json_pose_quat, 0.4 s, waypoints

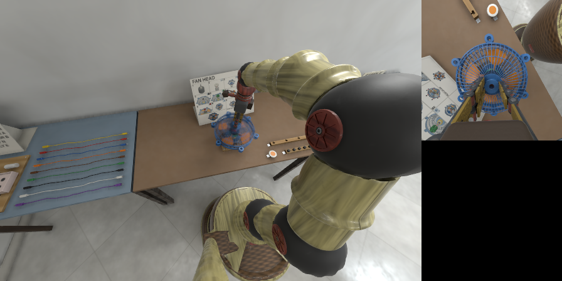R 483 -25 203, 1 1 -100, -88 47 -1, 35. Base. Camera 43 181 792, 51 -8 -86, -15 -99 0
{"arm": {"position": [0.483, -0.025, 0.203], "rotation": [0.007, -0.517, 0.856, 0.000], "gripper": 0.035}, "base": [0.000, 0.000, 0.000]}

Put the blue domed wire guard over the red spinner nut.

{"arm": {"position": [0.484, -0.025, 0.195], "rotation": [0.003, -0.522, 0.853, 0.002], "gripper": 0.000}, "base": [0.000, 0.001, 0.000]}
